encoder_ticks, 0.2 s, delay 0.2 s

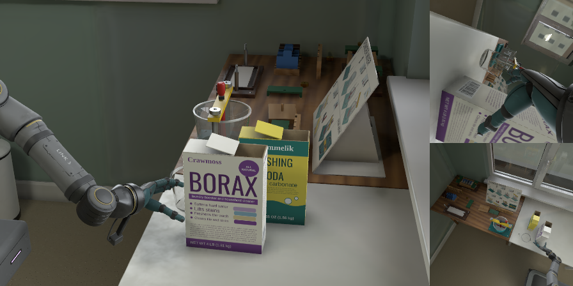R joints -92 71 -58 121 -6 -73 -15, 456 342 96, 88 28 -38, -26 96 12, 81, tips 13 -18 100, 21 113 89, 3 96 105. Torso joints 540. Base. Camera 748 -875 821, -16 89 -42, 99 17 -1
1003,2851,1385,3427,1974,1215,1879,81,13,-18,100,21,113,89,3,96,105,540,0,0,2048

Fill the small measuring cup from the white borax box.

1098,2906,1410,3282,1973,1262,1894,81,13,-18,100,21,117,85,3,97,104,540,0,0,2048
